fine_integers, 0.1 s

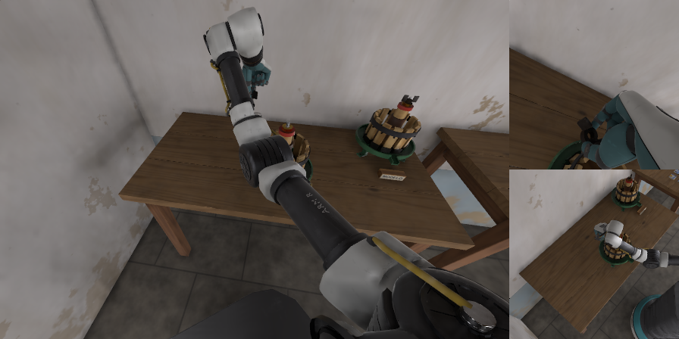R 680 -315 333, 1 5 -100, 69 -72 -3, 10, tips 15 30 124, 15 64 125, 7 45 63, -10 43 56, -22 42 50. Base. Head -26 43. Camera 100 -38 632, 61 -32 -72, -44 -90 3
67980,-31463,33268,-28727,-11600,-490,953,1465,2995,12426,1506,6411,12515,665,4484,6311,-1006,4336,5572,-2204,4212,5042,0,0,0,-4526,7512

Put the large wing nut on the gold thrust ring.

68012,-31450,33284,-28725,-11605,-478,0,1610,4087,12149,1644,5320,12216,662,4441,6316,-1036,4274,5600,-2167,4213,5032,-3910,-2391,0,-4516,7516
